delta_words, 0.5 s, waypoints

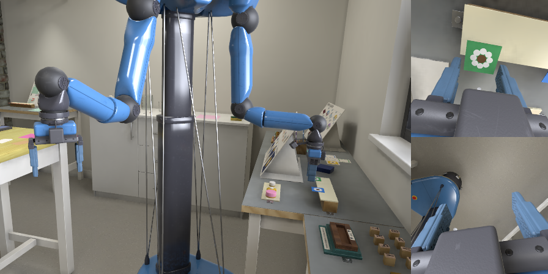R -376 280 792, 0 100 0, -89 0 -46, 94. L 464 442 1273, 0 100 -1, -25 -1 -97, 55. Base. Camera 1318, 1 22 98, 100 -4 0

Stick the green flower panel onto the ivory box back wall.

R right 0 L right 0 close 14 B500500500
